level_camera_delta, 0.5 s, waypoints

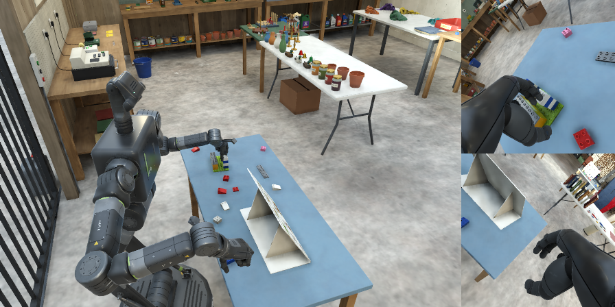R -8 893 700, 0 100 0, 84 0 54, 48, tips 14 15 124, 24 78 125, 6 78 125, -10 40 66, -22 39 60. L -70 1130 1651, 0 100 1, -23 0 -97, 47, tips 15 -16 124, 24 -78 125, 6 -78 125, -10 -41 63, -22 -39 58. Base. Camera 1260, -1 56 83, 100 3 0

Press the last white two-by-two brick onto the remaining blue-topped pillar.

R501500500500500500501t500500500i500499500m500500500r500500500l500500500 L491518375499573500499t499500500i500500500m500500500r500500502l500500500 B499501500
